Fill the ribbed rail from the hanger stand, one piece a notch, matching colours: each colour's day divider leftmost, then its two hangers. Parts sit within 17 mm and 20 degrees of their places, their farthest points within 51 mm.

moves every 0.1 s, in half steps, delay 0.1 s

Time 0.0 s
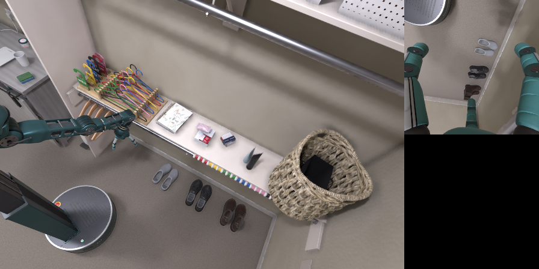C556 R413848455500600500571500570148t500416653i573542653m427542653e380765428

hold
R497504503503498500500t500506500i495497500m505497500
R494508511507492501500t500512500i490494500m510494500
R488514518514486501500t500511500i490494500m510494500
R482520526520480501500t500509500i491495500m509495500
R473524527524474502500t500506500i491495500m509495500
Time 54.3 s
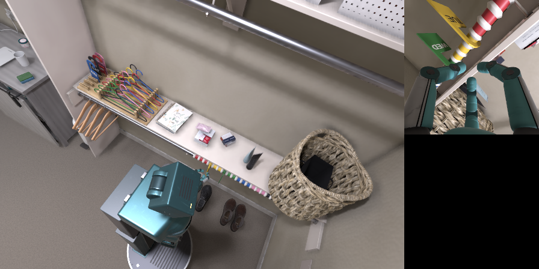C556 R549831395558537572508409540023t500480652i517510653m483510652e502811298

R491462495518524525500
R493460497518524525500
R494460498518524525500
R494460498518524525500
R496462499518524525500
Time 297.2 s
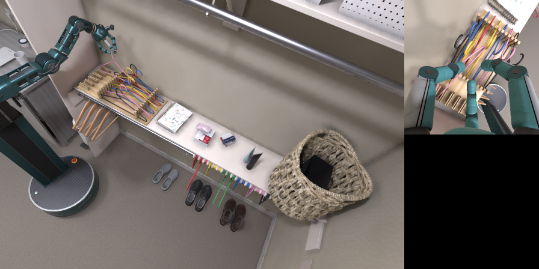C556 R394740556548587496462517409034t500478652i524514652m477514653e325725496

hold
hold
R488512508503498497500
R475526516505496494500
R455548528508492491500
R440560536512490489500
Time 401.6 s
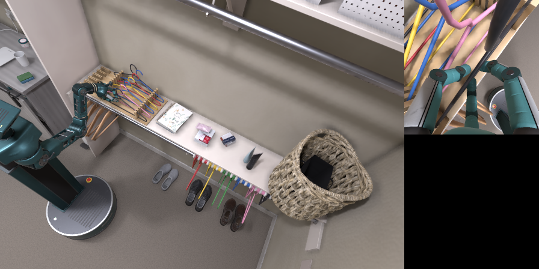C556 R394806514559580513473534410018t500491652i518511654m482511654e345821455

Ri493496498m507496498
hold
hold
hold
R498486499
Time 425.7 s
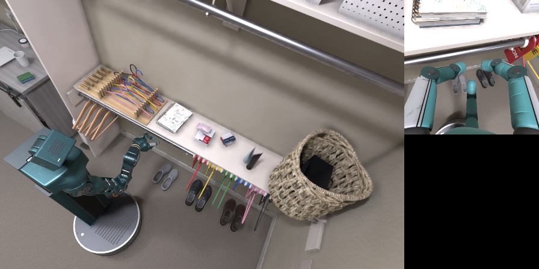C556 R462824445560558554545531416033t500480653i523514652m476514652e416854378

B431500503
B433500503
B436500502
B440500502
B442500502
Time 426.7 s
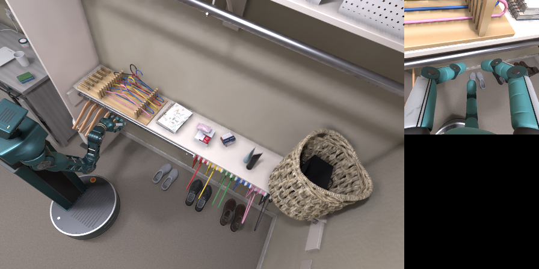C556 R408824477560558555546531417033t500480653i523514652m476514652e361854409

B464500501
B469500501
B473500501
B477500501
B482500501
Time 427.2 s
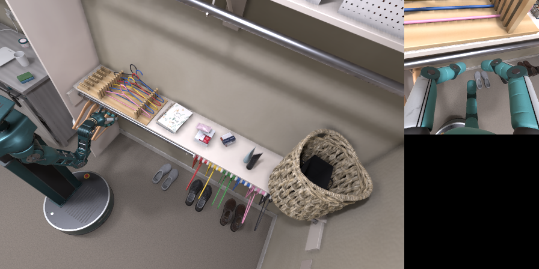C556 R394824484560558555546531417033t500480653i523514652m476514652e346854418

B487500500
B491500500
hold
hold
hold
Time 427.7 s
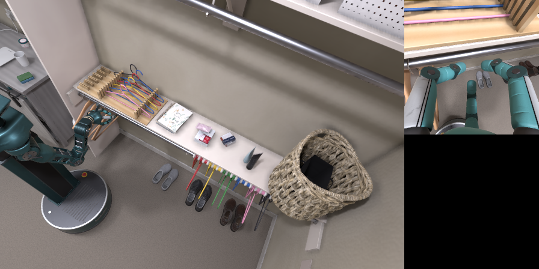C556 R388824488559558555546531417033t500480653i523514652m476514652e340854421

hold
hold
hold
R501482506499506502500
R504464511498512506500
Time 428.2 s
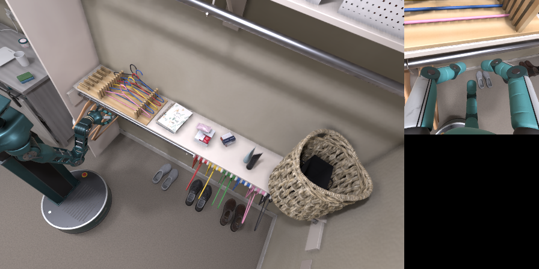C556 R388824487559559555546531417033t500480653i523514652m476514652e340854421

R503440518498520512500
R501424524499526514500
R498412532499530517500
R496416537499532517500
R496424546498534519500
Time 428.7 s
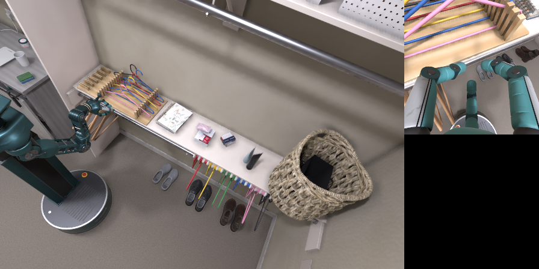C556 R389808492562565543527534410033t500480653i523514652m476514652e348841440

R497434554498534519500
R499442566496532517500
R497450574495532516500
R497456580493534515500
R495462583493534515500
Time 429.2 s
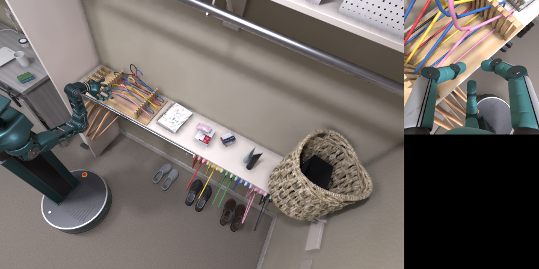C556 R388792507560577522494532406033t500480653i524514652m476514652e345818463

R495474576494530511500
R501488562495526506500
R511510537496514502500
R517524514
R513522500501500498500
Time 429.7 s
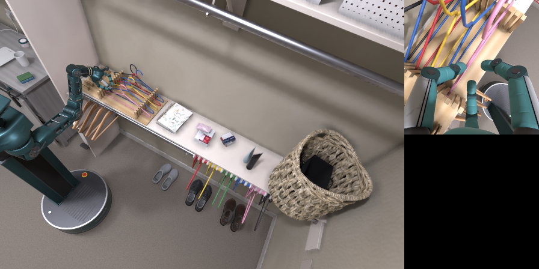C556 R388788523556583503468525409033t500480653i524514652m476514652e339800473

R507510498
hold
hold
R506512499
R514526496
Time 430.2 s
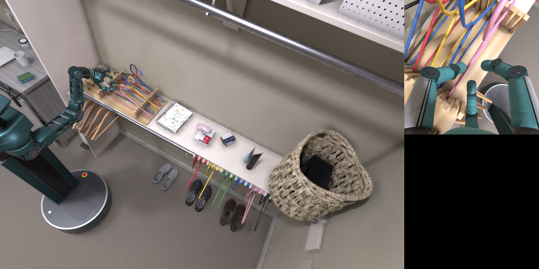C556 R389790523556583504468526409033t500480653i524514652m476514652e339803472

R521540493
R523546493501500498500
R522544498
R521536499
R518528499
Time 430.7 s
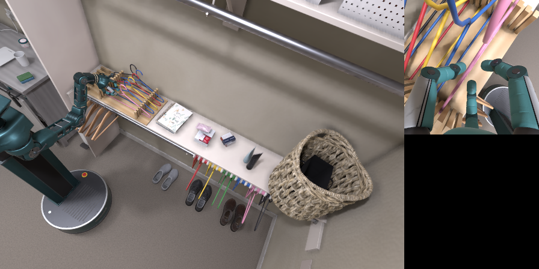C556 R394799522557582504468526409033t500480653i524514652m476514652e341810469

R516524500
R513518503
R512516504
R507510503
hold
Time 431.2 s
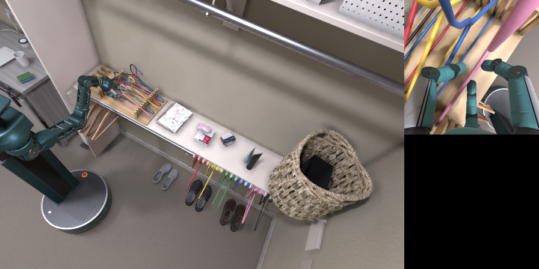C556 R398806523557582504468526409033t500480653i524514652m476514652e343814466

hold
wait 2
Rt500505501i496498501m504498501
hold
Rt500506501i496498501m504498501
Rt500509499i496498501m504498501
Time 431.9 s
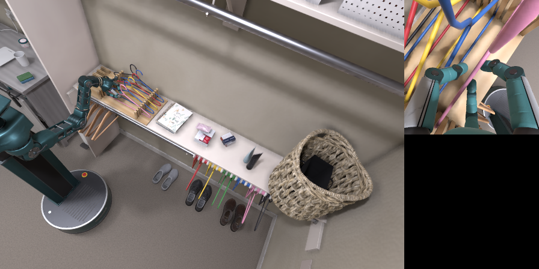C556 R399806523557582504468526409026t500484654i521512653m479512653e343814466

Rt500509498i496498501m504498501
Rt500506498i495497500m505497500
Ri494497499m506496499
Ri493496498m507496498
hold
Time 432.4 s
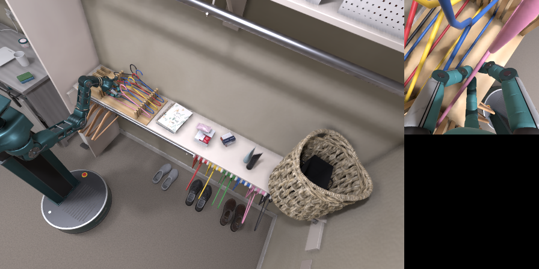C556 R398806523557582504468526409012t500493652i515509654m485509654e343814466

hold
hold
R500486500
R500470500
R497454500
R496446502501500498500
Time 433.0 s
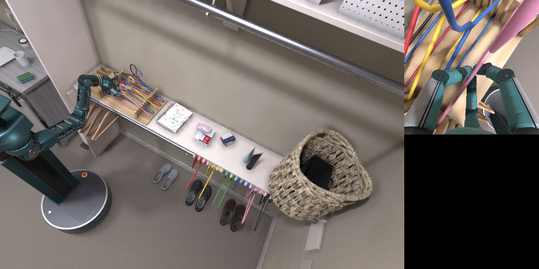C556 R399804523557582504468526409004t500493652i511506652m489506653e343812467

R492436504500500497500
R487426503498500496500
R482418501497500495500
R477416494497500495500
R470414489495502493500
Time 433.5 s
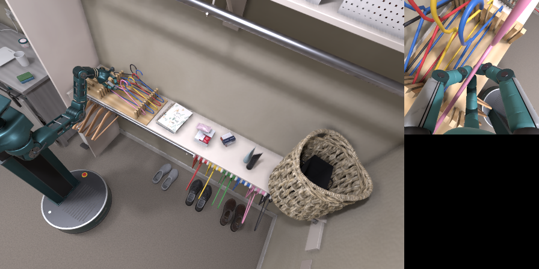C556 R396786523559581503469526409004t500493652i511506652m489506653e343799472

R467414484492502494500t500501499
R462414477492502494500
R460418470492502494500
R459424462493502492500
R460432457493502492500
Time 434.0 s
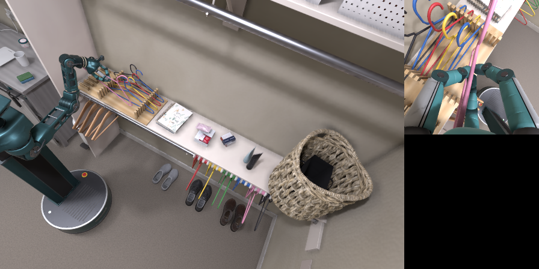C556 R389766519563578498469523408004t500494651i511506652m489506653e337783477

R467446461495502493500t500500501
R476462473495502496500i499500500
R488480486497502497500t500500501
hold
hold
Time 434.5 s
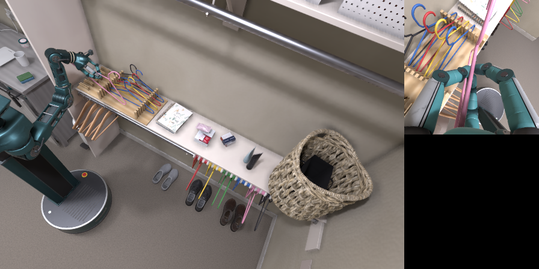C556 R380752510567574494469520407004t500493652i511506653m489506653e332776478

R500500500t500500499
R498500496
R491500485500504500500t500500498
R482500468500510500500
R470500445500518500500t500501499
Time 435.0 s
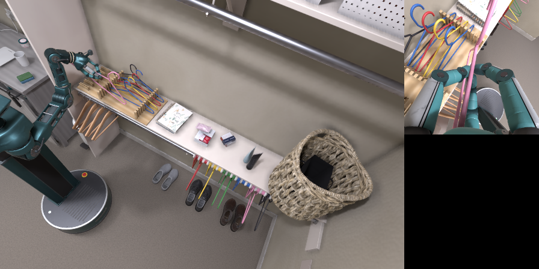C556 R380752509567574493468520408004t500493652i510506653m489506653e331776479

R467506430500522500500t500502500i501500500
R502532443500516497500t500503500
R544562464498510493500t500503500
R570582474496506492500t500503500i500500499
R568588470496506492500t500501501
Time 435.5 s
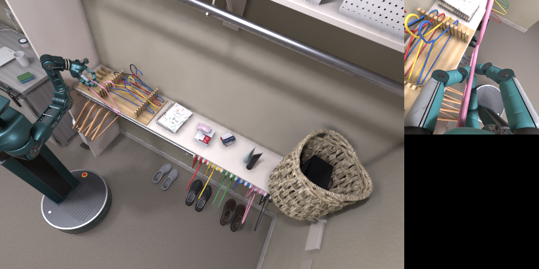C556 R379758496567573484456522413004t500494651i511506653m489506653e331785478

R551588459495506491500t500500501i498499499
R536588449493504489500t500498501i497498499
R524588442492504491500t500497499
R519588438492502491500
R514588434492500494500
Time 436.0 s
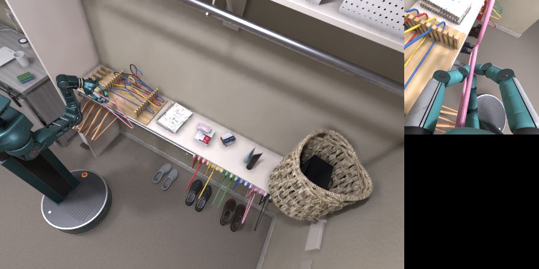C556 R392781485572566478455521413004t500493653i510506652m489506653e338811470

R514586432494496495500t500503499i502501501
R517580434495490496500t500505499i502501501
R519572441494484498500t500507498
R518554455496484499500t500506498i502501501
R514536470497488500500
